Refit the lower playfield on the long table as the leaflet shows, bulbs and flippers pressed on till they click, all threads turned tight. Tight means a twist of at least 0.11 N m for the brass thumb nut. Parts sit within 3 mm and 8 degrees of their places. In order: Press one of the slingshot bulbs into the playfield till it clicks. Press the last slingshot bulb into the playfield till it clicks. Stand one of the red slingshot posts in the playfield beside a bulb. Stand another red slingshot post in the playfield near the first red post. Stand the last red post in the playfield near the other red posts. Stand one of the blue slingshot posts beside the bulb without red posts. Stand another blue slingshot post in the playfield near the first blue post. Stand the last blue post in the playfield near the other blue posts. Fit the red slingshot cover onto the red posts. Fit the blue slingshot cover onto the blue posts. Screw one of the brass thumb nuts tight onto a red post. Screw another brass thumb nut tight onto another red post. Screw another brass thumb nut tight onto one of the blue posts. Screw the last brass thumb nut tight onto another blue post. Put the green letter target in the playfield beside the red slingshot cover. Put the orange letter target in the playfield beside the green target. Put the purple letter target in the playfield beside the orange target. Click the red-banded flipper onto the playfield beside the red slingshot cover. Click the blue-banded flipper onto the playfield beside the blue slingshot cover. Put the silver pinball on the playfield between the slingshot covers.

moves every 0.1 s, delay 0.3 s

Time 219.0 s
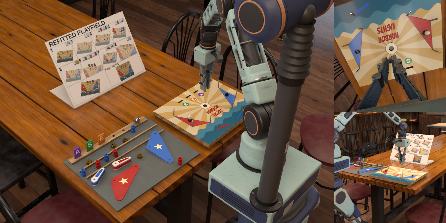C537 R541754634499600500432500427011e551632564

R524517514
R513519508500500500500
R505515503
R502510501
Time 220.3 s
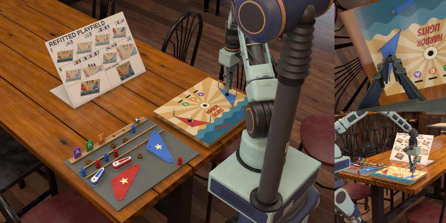C537 R565765647499600500432499427011e563644576

R500506500
R500504500
hold
hold
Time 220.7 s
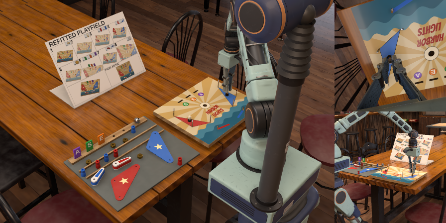C537 R564767647499600500432499427011e562645576

hold
R500503500
R500506500
R500508500
R499510500
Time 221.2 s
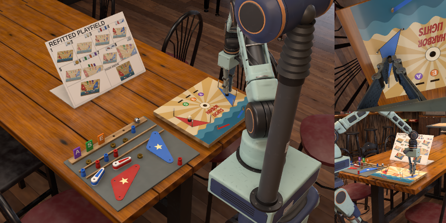C537 R564768647499600500432500427010e562646577

R499514500
R499517499
R499518499
hold
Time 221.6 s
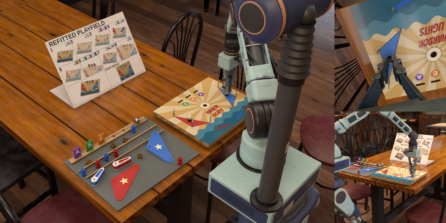C537 R564769647499600500432500427010e562647577

R499517499
hold
R499516499
R499513499
R499509499
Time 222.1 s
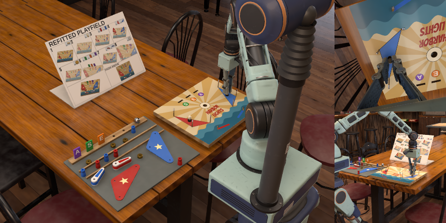C537 R564769648499600501432500427010e562647578

R499506499
R499503499
R499502499
R499502499499500500516
hold
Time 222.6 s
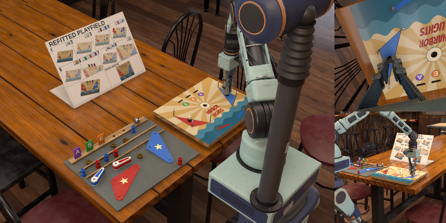C537 R564769648499600500432500427010e562647577

hold
hold
R501498501
R501493500
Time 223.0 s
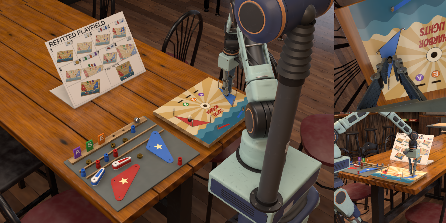C537 R564770647499600500432499427019e562647577

R500486500
R499479498
R498475495
R491479482
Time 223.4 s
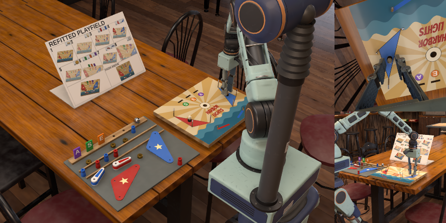C537 R564768647499600500432499427027e562646577

R483486468500500500503
R476493456
R473497449
R471499445
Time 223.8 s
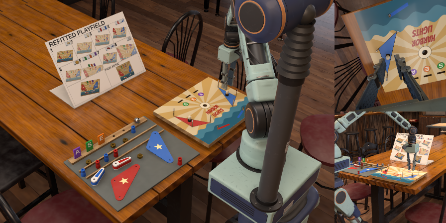C537 R563759644499600500432499427027e562639572

R471499444
R471500444
R472500445
R472500446
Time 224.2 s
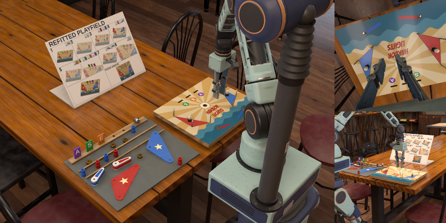C537 R551757622499600501432500427030e557626559

R471500446
R471500446
R472500445
R472500446
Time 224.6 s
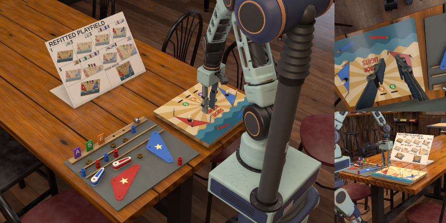C537 R539757597499600501432500427030e552617545

R471500446
R472503448
R475506451
R479511459
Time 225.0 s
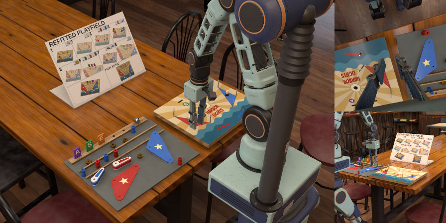C537 R527757573500600501432500427030e549612531

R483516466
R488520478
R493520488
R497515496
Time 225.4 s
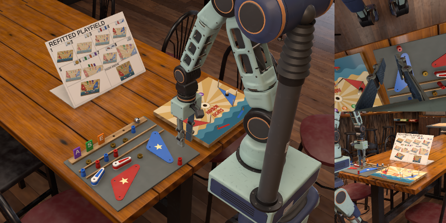C537 R516759552500600501432500427030e543611522

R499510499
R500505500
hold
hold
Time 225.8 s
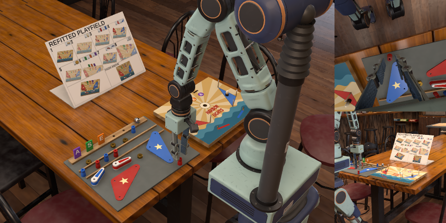C537 R513768545500600500432500427030e535615525

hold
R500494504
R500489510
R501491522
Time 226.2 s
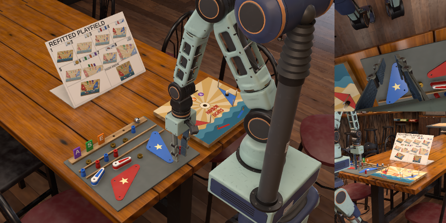C537 R513769545500600500432499427030e535616526

R502496531e502502510
R502502531
R501507524
R501509514
